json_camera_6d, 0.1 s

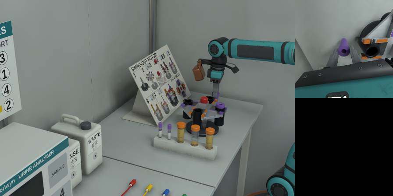R 323 -24 1987, -2 91 40, -31 38 -87, 35. Camera 1730, 1 -92 -40
{"arm": {"position": [0.323, -0.024, 1.987], "rotation": [0.952, 0.138, -0.274, -0.306, 0.380, -0.873], "gripper": 0.035}}

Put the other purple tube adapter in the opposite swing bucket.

{"arm": {"position": [0.293, -0.074, 1.974], "rotation": [0.952, 0.137, -0.274, -0.306, 0.379, -0.873], "gripper": 0.027}}
